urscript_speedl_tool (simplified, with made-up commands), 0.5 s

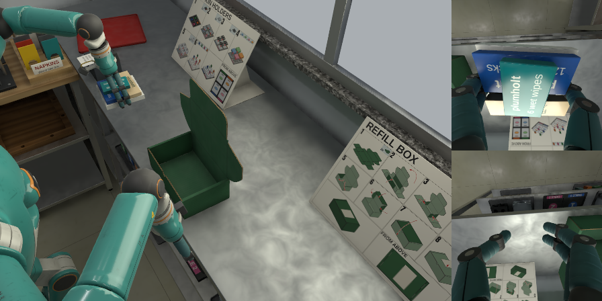R -101 767 460, 20 97 13, -52 -1 86, 52, tips 0 -35 145, 12 35 146, -12 34 147. L -352 784 1035, 13 99 7, -46 0 89, 119, tips 0 66 147, 12 -70 147, -12 -69 148. Base. Camera 948, 0 72 70, 100 0 0

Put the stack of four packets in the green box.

right: speedl(in_tool([0.000, 0.000, 0.000, 0.00, 0.00, 0.00]), a=5)
right: rq_move(148)
right: set_thumb([0.000, 0.000, 0.000])
right: set_index([0.000, 0.000, 0.000])
right: set_middle([0.000, 0.000, 0.000])
left: speedl(in_tool([0.000, 0.000, 0.000, 0.00, 0.00, 0.00]), a=5)
left: rq_move(45)
left: set_thumb([0.000, 0.000, 0.000])
left: set_index([0.000, 0.000, 0.000])
left: set_middle([0.000, 0.000, 0.000])
set_base([-0.009, -0.041, 0.018])
